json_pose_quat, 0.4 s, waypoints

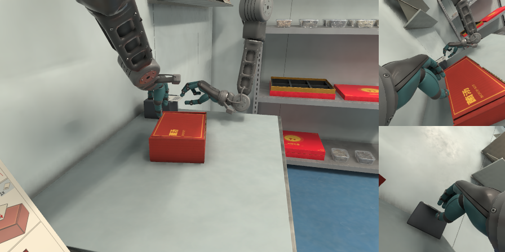R 237 -293 939, 90 1 -44, 44 0 90, 20, tips 15 29 125, 23 65 125, 6 64 126, -10 41 66. L 219 51 1003, 6 -34 -94, -15 93 -34, 36, tips 15 -22 124, 24 -72 125, 6 -72 125, -10 -40 66. Base. Camera -63 823 1254, 23 -91 -35, -97 -25 0
{"right": {"position": [0.237, -0.293, 0.939], "rotation": [0.370, 0.598, 0.601, 0.379], "gripper": 0.020, "thumb": [0.015, 0.029, 0.125], "index": [0.023, 0.065, 0.125], "middle": [0.006, 0.064, 0.126], "ring": [-0.010, 0.041, 0.066]}, "left": {"position": [0.219, 0.051, 1.003], "rotation": [0.016, -0.081, 0.982, -0.173], "gripper": 0.036, "thumb": [0.015, -0.022, 0.124], "index": [0.024, -0.072, 0.125], "middle": [0.006, -0.072, 0.125], "ring": [-0.010, -0.040, 0.066]}, "base": [0.000, 0.000, 0.000]}

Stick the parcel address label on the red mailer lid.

{"right": {"position": [0.260, -0.293, 0.941], "gripper": 0.002, "thumb": [0.015, 0.038, 0.125], "index": [0.024, 0.056, 0.126], "middle": [0.006, 0.054, 0.126]}, "left": {"position": [0.219, 0.050, 1.003], "thumb": [0.015, -0.022, 0.125], "ring": [-0.010, -0.040, 0.065]}}
